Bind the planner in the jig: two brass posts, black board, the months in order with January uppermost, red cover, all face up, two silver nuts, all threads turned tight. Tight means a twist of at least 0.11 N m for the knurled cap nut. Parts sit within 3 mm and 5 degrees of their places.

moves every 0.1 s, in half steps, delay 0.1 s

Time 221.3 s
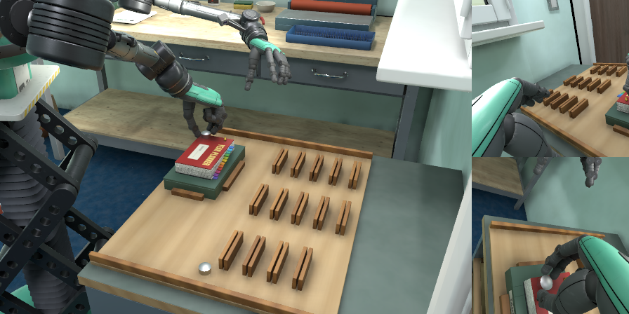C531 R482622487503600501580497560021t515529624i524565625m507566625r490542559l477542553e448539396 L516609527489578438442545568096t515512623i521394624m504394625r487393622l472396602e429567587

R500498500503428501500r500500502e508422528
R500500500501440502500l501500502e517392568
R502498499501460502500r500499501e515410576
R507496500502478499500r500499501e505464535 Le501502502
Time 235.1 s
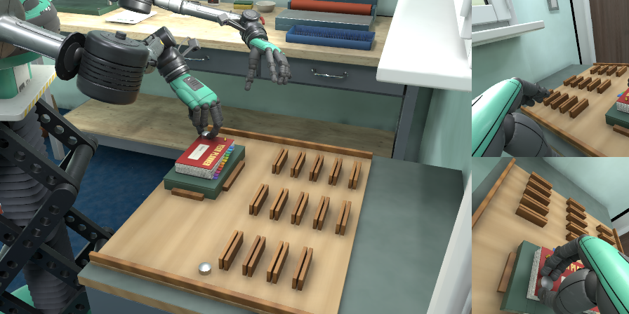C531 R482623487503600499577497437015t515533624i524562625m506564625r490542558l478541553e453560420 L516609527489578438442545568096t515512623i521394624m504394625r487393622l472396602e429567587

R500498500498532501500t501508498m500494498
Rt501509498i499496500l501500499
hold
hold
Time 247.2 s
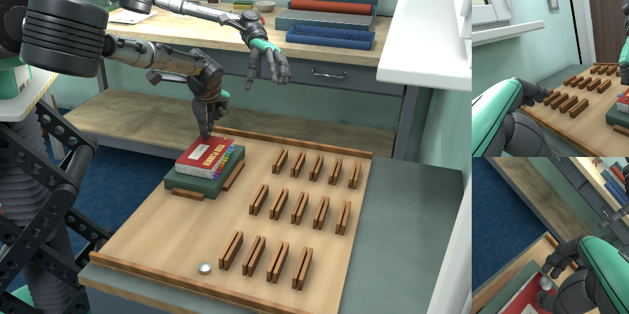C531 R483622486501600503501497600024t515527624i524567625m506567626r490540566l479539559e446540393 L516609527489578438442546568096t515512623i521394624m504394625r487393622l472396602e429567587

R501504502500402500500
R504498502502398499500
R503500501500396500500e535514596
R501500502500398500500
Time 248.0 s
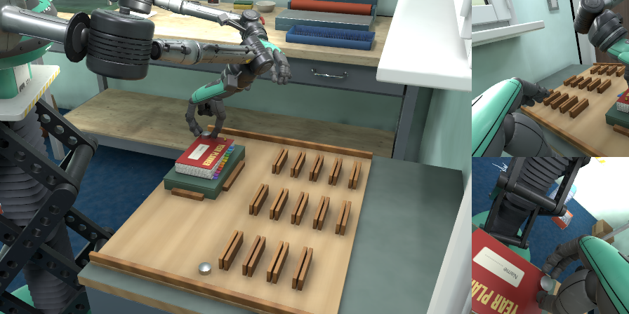C531 R483623487496600502405496530024t515527624i524567625m506567626r490540566l479539559e456552423 L516609527489578438442545568096t515512623i521394624m504394625r487393622l472396602e429567587

hold
hold
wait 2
R500498500t500503500i500496500m501495499
Rt500504500
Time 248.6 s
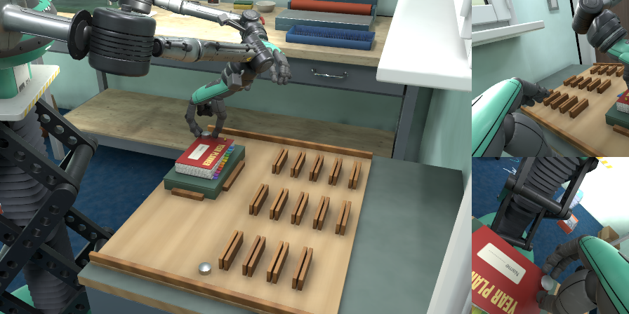C531 R483623486497600502404497527024t515527624i524567625m506567626r490540566l479539559e456552425 L516609527489578438442545568096t515512623i521394624m504394625r487393622l472396602e429567587

R500498500500502500500t500501500i500498500m500499500
R500498500500506500500t501506498i499498499m500497499r500500499
R500500500500522500500t501513496i499495498m499494497r500500497l500500497
R499500498500542500500t501510498i499496499m500494498l501500497
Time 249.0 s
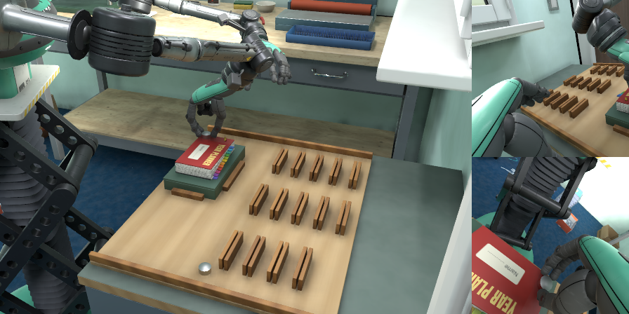C531 R483622487497600502404497528017t515531624i524563625m506564625r490540566l479539559e456552424 L516609527489578438442545568096t515512623i521394624m504394625r487393622l472396602e429567587

R498500497500568500500t501511497i499494499m500493498r500500497e487496428
R496500498500590500500t501514496i499493498m500492497r500500497l501501498
R496500498500600500500t502515495i499492498m499491497l500500498
R497500499500602500500t502516494i499492497m499490496r500500497l500500498e465482406
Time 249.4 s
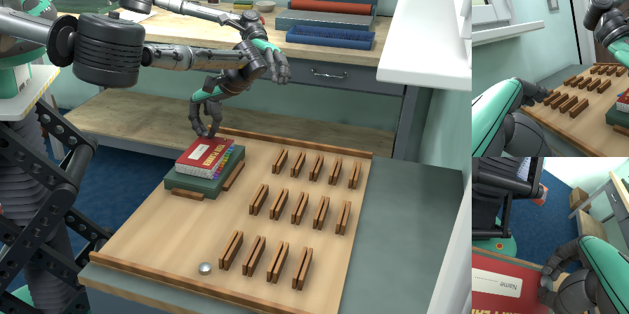C531 R483623486498600502428497569014t515533623i523562625m507563625r490540562l479540556e453551410 L516609527488578438442545568096t515512623i521394624m504394625r487393622l472396602e429567587

R497500499502602499500t502517494l500500498
R497500499502598499500t502515496i499492498m500491497r500501497l500501498e475450442
R498500501502576499500t502514496i499493498m500492497l500501498
R498500501502552499500t502513496l500501498e498450494
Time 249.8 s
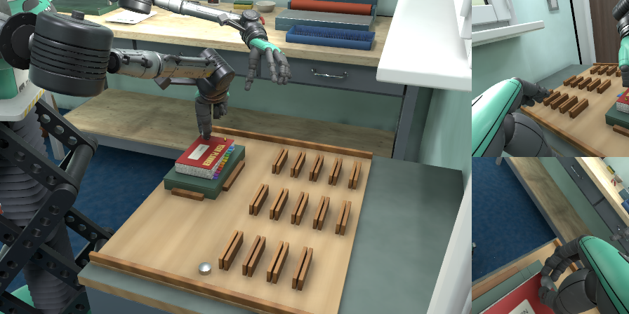C531 R483623486500600503495497600013t515534623i524562625m506562625r490540559l479540553e446545394 L516609527489578438442545568096t515512623i521394624m504394625r487393622l472396602e429567587

R498500501500542500500t501510497i499495499m500494498r499501499e506444510
R498500501500540500500t501508498i499496499m500495498l500501499
R497502499501540502500t501506498i499497499m500496498r500501499e506458513
R496500500499544503500t501505498i500498499r500502499
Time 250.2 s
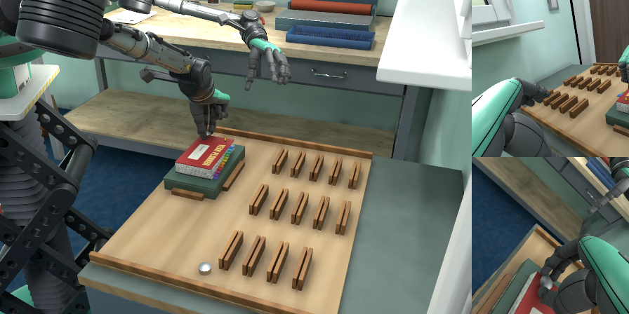C531 R482622486502600503529496596014t515533624i524562625m506563625r490541557l478541551e447533395 L516609527488578438442545568096t515512623i521394624m504394625r487393622l472396602e429567586

R497502502498550501500t501504499m500496499
R500500500500556500500t502506498i500497499
R500500500502560499500t503512497i499496499m500493498
R498500501499576498500t503513496i499495499m499492497e501554509
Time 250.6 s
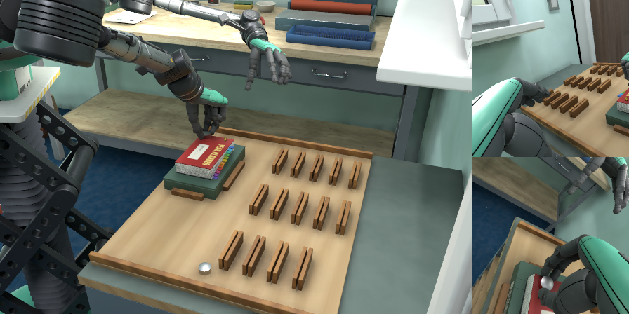C531 R482623487502600503561497579015t514532624i524562625m506563625r490543556l478542551e446538392 L516609527489578438442545568096t515512623i521394624m504394625r487393622l472396602e429568587

R499500503499594498500t503512497
R502500503500604500500t503510497e526546559
R501502502500606500500m500493497
R501500502497604499500t502508498i499496499m500494498e530542590
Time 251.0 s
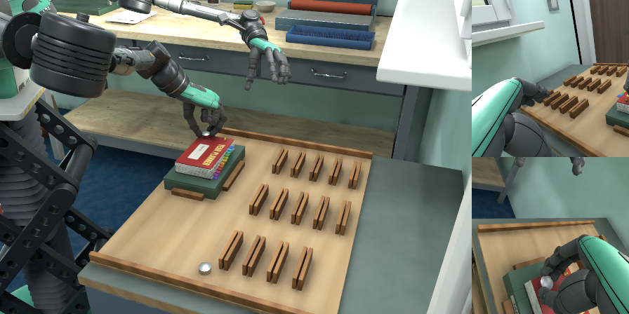C531 R482623487503600502596496527014t515533624i524562625m506563625r490543556l478542551e448548398 L516609527489578438442545568096t515512623i521394624m504394625r487393622l472396602e429567586

R501500502497604499500i499497499m500495498
R501500502498604501500t501507498e515546595
R499500503498602501500i500498499m500496498e510532591
R498500501497584502500t502506498e510506576
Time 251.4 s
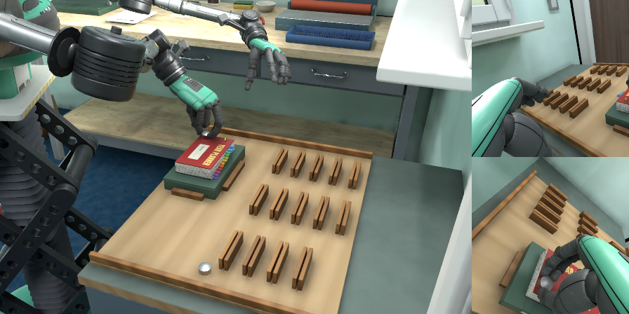C531 R482623487504600500588496452014t515532624i523561625m506562625r490543556l478542551e453558416 L516609527489578438442545568096t515512623i521394624m504394625r487393622l472396602e429567587

R498500501497560502500e509490556
R498500501498532501500t503508498i499496499m500494498
Rt503511497i499495499m500493497
R497500499499504503500t503513497i499494499m500491497
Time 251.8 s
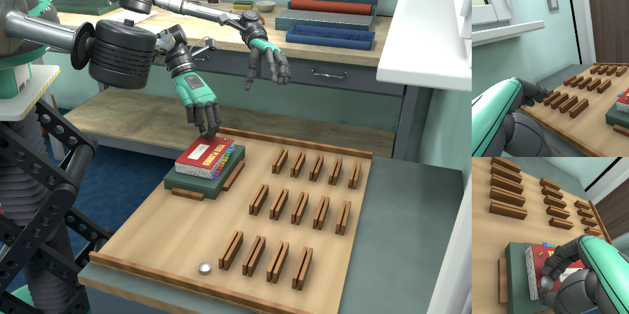C531 R483623488504600498558496419015t515533623i524562625m506563625r490543556l478542551e455558428 L516609527489578438442545568096t515512623i521394624m504394625r487393622l472396602e429567587

Ri499494498
Rt502511497m500492497
Rt502507498i499496499m500495498
Rt500502499i500499500m500498499
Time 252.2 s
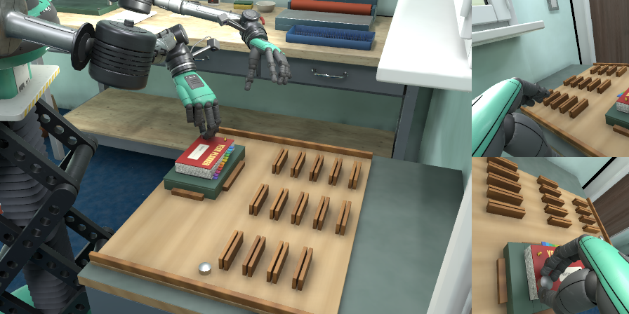C531 R482623488503600497557496418014t515533624i524562625m506563625r490543556l478542551e455558428 L516609527489578438442545568096t515512623i521394624m504394625r487393622l472396602e429567587

R500500500500498500500t500499500i500501500m500501500
Rt500499500i500501500m500501500e503488501
R500500500500496500500t500498500i500502500m500502500e506478501
R500498500500480500500t500498500i500502500m500502500e508470490
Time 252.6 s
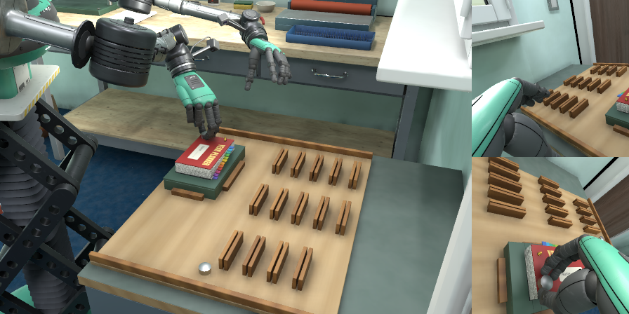C531 R482623488503600497558496418017t515532624i524563625m506565626r490543556l478542551e455557428 L516609527489578438442545568096t515512623i521394624m504394625r487393622l472396602e429567587

R497498499500458500500t500498500i500502500m500502500
R498496497500430500500e502464451
R500496496500410500500
R498498497501400502500t500499500i500501500r500499502l500499501
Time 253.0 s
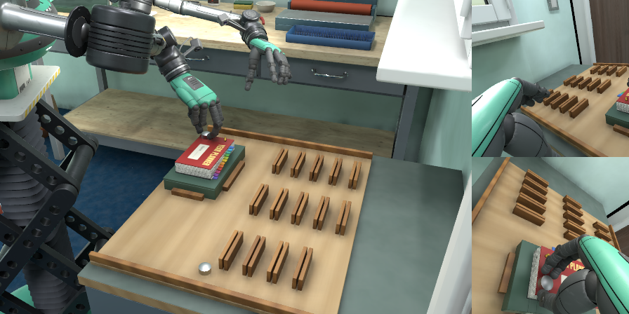C531 R482622488504600498585496447021t515530624i524566625m506567626r490543556l478542551e456550422 L516609527488578438442545568096t515512623i521394624m504394625r487393622l472396602e429567587

R498498497501398502500t500498500r500500504l501497503
R499498498500398500500r500499504l500499504
R499500498502398499500r500498506l500499503e469464420
R501500497503398501500r500498505l500501504
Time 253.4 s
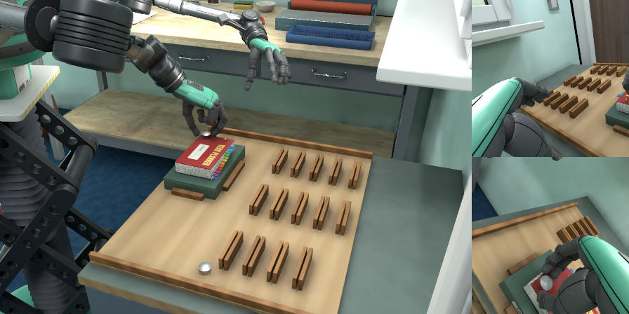C531 R482622487504600500598496521024t515528624i524566625m506567626r490542560l478540554e452543404 L516609527489578438442545568096t515512623i521394624m504394625r487393622l472396602e429567587

R501498497501400502500r500499504e477450456
R502498496501410502500
R502498499503420501500r500500502l500500501e506420525
R500500500504432502500r500500501e514394567
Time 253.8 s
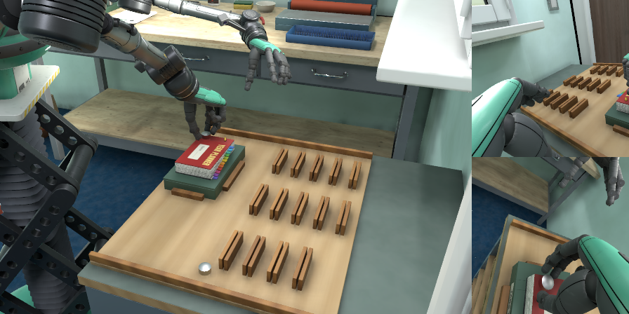C531 R482623487502600502560497580024t515528624i524566625m506567626r490540565l478541558e447532395 L516609527489578438442545568096t515512623i521394624m504394625r487393622l472396602e429567587

R503498498501456502500e513410577
R509496504501478497500l501499501e504468533
R504496507501484497500e496552460
R500500496500482500500e486588426
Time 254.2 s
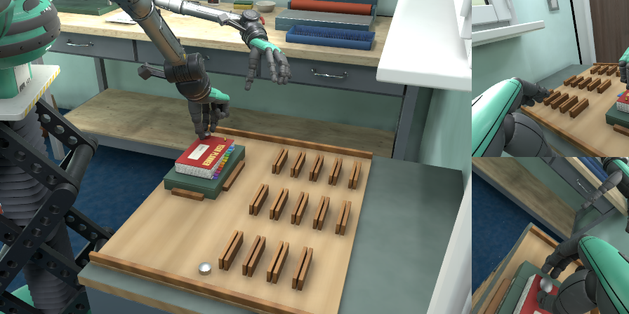C531 R482622488502600503534496594024t515527624i524566625m506567626r490540566l478540559e450517406 L516609528489577438442546567096t515512623i521394624m504394625r487393622l472396602e429567587

R503500489500480500500t501500500
R502498496500480500500
R501498502500482500500l500500501e493542481
R499500503500482500500
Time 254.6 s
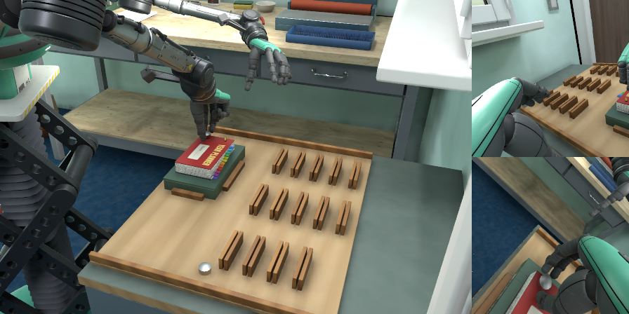C531 R483622486501600503521496598025t515527624i524566625m506567626r490540566l479539559e448531396 L516609527489578438442545568096t515512623i521394624m504394625r487393622l472396602e429567587

R499500498500482500500
R499498498500482500500e495534492
R502500499500476500500
R502502499500446500500e502558511
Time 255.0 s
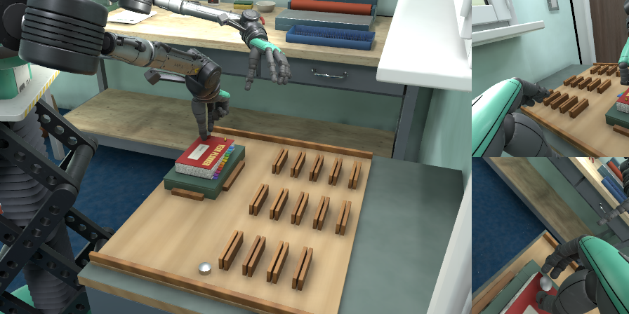C531 R483622486501600503507497600025t515527624i524566625m506567626r490540566l479539560e446539393 L516609527489578438442545568096t515512623i521394624m504394625r487393622l472396602e429567587

R503500501500414500500
R503500501501400502500
R502498503502398499500
R501500502500398500500e534510599
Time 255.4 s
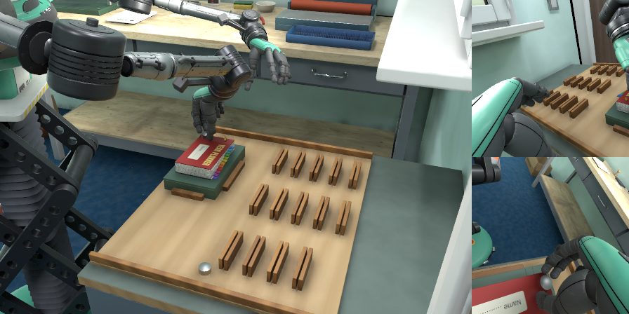C531 R483622486498600503448496585025t515527624i524566625m506567626r490540566l479539560e449550401 L516609527489578438442545568096t515512623i521394624m504394625r487393622l472396602e429567587

R501502502500400500500
R501500502499418498500
R503502501497442499500
R503502501497468499500
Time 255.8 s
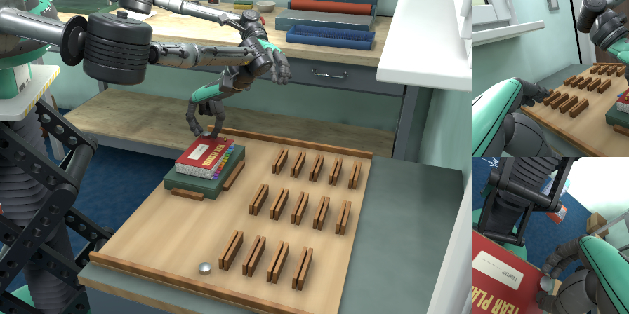C531 R483623487497600503407496535025t515527624i524566625m506567626r490540566l479539560e455553420 L516609527489578438442545568096t515512623i521394624m504394625r487393622l472396602e429567587

hold
R501500497499498498500
hold
hold
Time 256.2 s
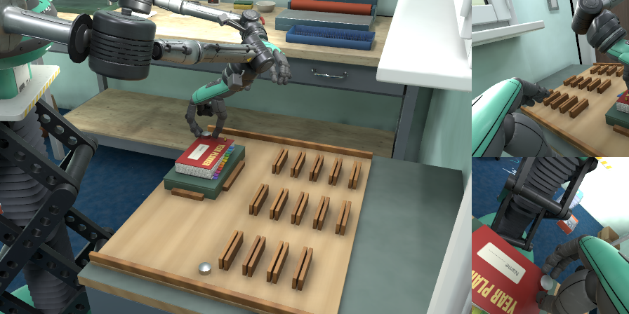C531 R483623486497600502404496526025t515527624i524566625m506567626r490540566l479539560e456553425 L516609527489578438442545568096t515512623i521394624m504394625r487393622l472396602e429567587

hold
Rt500504500i500495500m500494499
hold
Ri500495500m500495500
Rt500503500i499500500m500501500
Ri499498499m500498499l500500499
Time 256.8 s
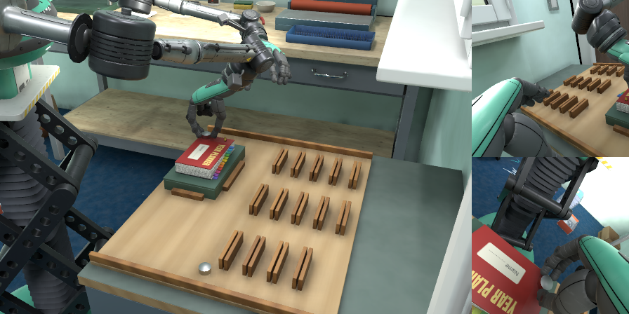C531 R483623487497600502404497526017t515530624i524563626m506563626r490540566l479539560e456553425 L516609527489578438442545568096t515512623i521394624m504394625r487393622l472396602e429567587

Rt501511497i499493498m500494497r500500498l500500498
Rt502519493i498488496m500489495r500500497l501500497
Rt502520492i498488496m500488495r500500497
R500498500500508500500t501517494m500489496r500500497l501500498e500492493
R500498500500524500500t500512496i499491497m499491497r500500497l500500498
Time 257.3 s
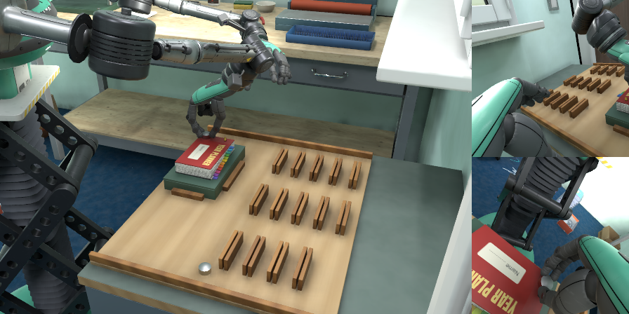C531 R483623486497600501404497526013t516534623i524562625m506563625r490540563l479540557e456553425 L516609527489578438442545568096t515512623i521394624m504394625r487393622l472396602e429567587

R499498498500544500500m499492497r500500497l500500498
R499500498500564500500t502513496m499491497r500500497l500500498
R499500498500576500500r500501497l500501498e483494421
R499498498500578500500t503515495l500501498
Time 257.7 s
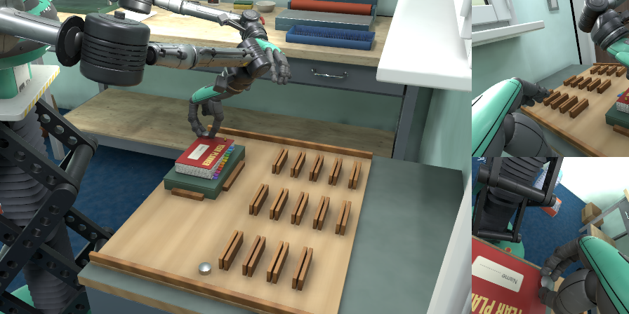C531 R483623486497600502416497555013t514533623i524561625m506563625r490540560l479540554e454553416 L516609527489578438442546568096t515512623i521394624m504394625r487393622l472396602e429567587

R499498498500580500500r500501498l500501498
R499500498502580499500t503514495l500501498e471484428
R497500499502580499500r499501499
R497500499500580500500
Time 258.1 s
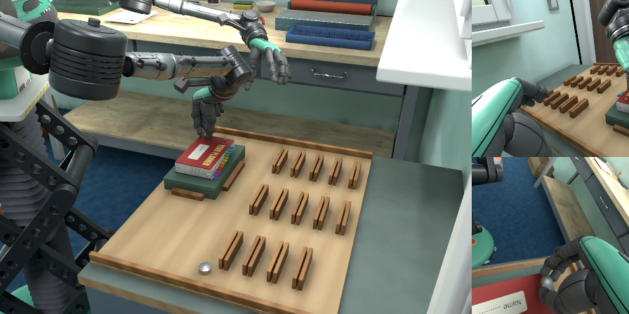C531 R483623486499600503461497592013t515533623i524561625m506562625r490541557l478541552e449550400 L516609527489578438442545568096t515512623i521394624m504394625r487393622l472396602e429567587

R498500501500572500500
R500500500500562500500t503513496r500502499e494452483
R499500498500556500500
R497500499500554500500e496482493
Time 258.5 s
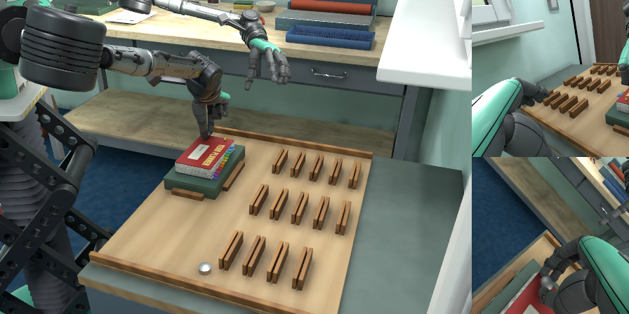C531 R483623486501600503513497599013t515533623i524561625m506562625r490542556l478542551e445542392 L516609527489578438442545568096t515512623i521394624m504394625r487393622l472396602e429567587

R497500499500552500500e488522484
R497500499500554500500
R498500501500562500500
R498500501499572498500
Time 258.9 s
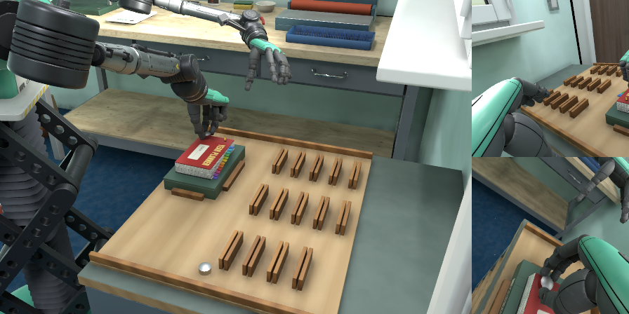C531 R482623486502600503550496586013t514533623i524560625m506562625r490543556l478542551e444543390 L516609527488578438442545568096t515512623i521394624m504394625r487393622l472396602e429567587

R498500501499578498500
R499500503500582500500e513542532
R501500502500582500500t504514496
R499500503497580499500t505514496i498493498m500492497
